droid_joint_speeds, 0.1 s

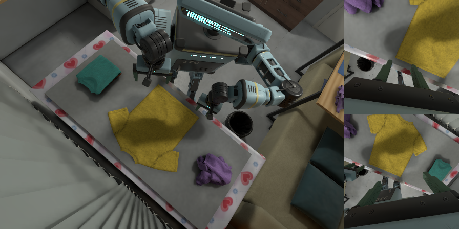R joints 11 142 38 105 146 -95 39, 340 -265 425, 0 0 -100, 0 -100 0, 110. L joints 125 19 -93 113 -79 83 -114, 381 13 190, 9 -5 -99, -45 -89 1, 50. Torso joints 473. Base. Camera 684 -285 1086, -29 14 -95, -1 99 16

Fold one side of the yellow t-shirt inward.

[0.00, 0.00, 0.00, 0.00, 0.00, 0.00, 0.00, 0.00, -0.35, 0.05, -0.28, 0.34, -0.57, -0.28, -0.10, 0.54, 0.000, 0.000, 0.000, 0.00]
